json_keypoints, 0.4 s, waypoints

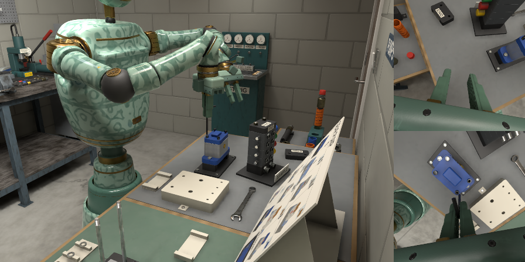R 519 -115 201, 0 0 -100, 84 -54 0, 4. L 516 173 176, 48 -32 -82, -54 -84 0, 30. Base. Camera 908 -999 506, -41 84 -35, 90 43 0
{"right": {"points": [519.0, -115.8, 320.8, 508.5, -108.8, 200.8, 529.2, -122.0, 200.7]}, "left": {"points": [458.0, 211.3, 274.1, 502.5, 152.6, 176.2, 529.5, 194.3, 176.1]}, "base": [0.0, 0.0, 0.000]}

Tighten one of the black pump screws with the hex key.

{"right": {"points": [518.2, -116.3, 321.1, 507.8, -115.4, 201.1, 527.8, -116.7, 201.1]}, "left": {"points": [457.9, 211.3, 274.1, 502.4, 152.6, 176.1, 529.4, 194.3, 176.0]}, "base": [-0.1, -0.1, 0.001]}
